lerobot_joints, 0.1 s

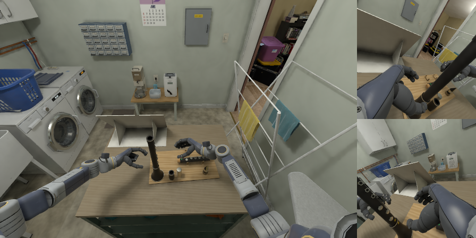R joints 33 26 -46 61 90 -47 -17, 568 -44 197, -7 86 -50, 99 12 7, 53, tips 15 13 125, 21 81 126, 4 81 125, -13 81 122, -28 83 109. L joints 50 56 -111 49 -11 45 132, 547 146 169, -15 -88 -46, -98 18 0, 63, tips 15 -8 124, 23 -86 126, 6 -85 125, -10 -40 66, -21 -39 59. Torso joints 807. Base. Head -5 42. Camera 118 -6 835, 74 -6 -67, -9 -100 0
{"right_j1.pos": 32.9, "right_j2.pos": 26.4, "right_j3.pos": -46.5, "right_j4.pos": 60.9, "right_j5.pos": 89.6, "right_j6.pos": -47.1, "right_j7.pos": -16.7, "right_grip.pos": 55, "right_thumb_x.pos": 15.0, "right_thumb_y.pos": 13.0, "right_thumb_z.pos": 124.8, "right_index_x.pos": 20.7, "right_index_y.pos": 80.7, "right_index_z.pos": 125.6, "right_middle_x.pos": 4.0, "right_middle_y.pos": 80.5, "right_middle_z.pos": 125.2, "right_ring_x.pos": -12.5, "right_ring_y.pos": 80.7, "right_ring_z.pos": 121.8, "right_little_x.pos": -27.6, "right_little_y.pos": 83.0, "right_little_z.pos": 108.9, "left_j1.pos": 50.2, "left_j2.pos": 55.7, "left_j3.pos": -110.5, "left_j4.pos": 48.6, "left_j5.pos": -11.3, "left_j6.pos": 45.4, "left_j7.pos": 132.0, "left_grip.pos": 66, "left_thumb_x.pos": 15.2, "left_thumb_y.pos": -7.6, "left_thumb_z.pos": 124.1, "left_index_x.pos": 23.3, "left_index_y.pos": -85.8, "left_index_z.pos": 125.6, "left_middle_x.pos": 6.5, "left_middle_y.pos": -85.5, "left_middle_z.pos": 125.0, "left_ring_x.pos": -9.9, "left_ring_y.pos": -40.4, "left_ring_z.pos": 66.0, "left_little_x.pos": -21.4, "left_little_y.pos": -39.1, "left_little_z.pos": 59.4, "t1.pos": 806.8, "forward.pos": 0.0, "left.pos": 0.0, "turn_left.pos": 0.0, "pan.pos": -5.0, "tilt.pos": 41.9}

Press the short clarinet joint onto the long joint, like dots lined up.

{"right_j1.pos": 36.0, "right_j2.pos": 25.9, "right_j3.pos": -49.6, "right_j4.pos": 65.8, "right_j5.pos": 77.7, "right_j6.pos": -44.1, "right_j7.pos": -10.5, "right_grip.pos": 55, "right_thumb_x.pos": 14.9, "right_thumb_y.pos": 13.0, "right_thumb_z.pos": 124.8, "right_index_x.pos": 20.7, "right_index_y.pos": 80.5, "right_index_z.pos": 125.2, "right_middle_x.pos": 4.1, "right_middle_y.pos": 80.6, "right_middle_z.pos": 125.3, "right_ring_x.pos": -12.5, "right_ring_y.pos": 80.9, "right_ring_z.pos": 121.8, "right_little_x.pos": -27.6, "right_little_y.pos": 83.2, "right_little_z.pos": 108.9, "left_j1.pos": 55.8, "left_j2.pos": 57.5, "left_j3.pos": -111.8, "left_j4.pos": 57.3, "left_j5.pos": -10.9, "left_j6.pos": 40.8, "left_j7.pos": 134.6, "left_grip.pos": 66, "left_thumb_x.pos": 15.4, "left_thumb_y.pos": -7.1, "left_thumb_z.pos": 123.7, "left_index_x.pos": 23.2, "left_index_y.pos": -86.1, "left_index_z.pos": 125.5, "left_middle_x.pos": 6.4, "left_middle_y.pos": -85.4, "left_middle_z.pos": 124.9, "left_ring_x.pos": -9.9, "left_ring_y.pos": -40.4, "left_ring_z.pos": 66.1, "left_little_x.pos": -21.5, "left_little_y.pos": -38.6, "left_little_z.pos": 59.6, "t1.pos": 806.8, "forward.pos": 0.0, "left.pos": 0.1, "turn_left.pos": 0.0, "pan.pos": -4.9, "tilt.pos": 42.0}
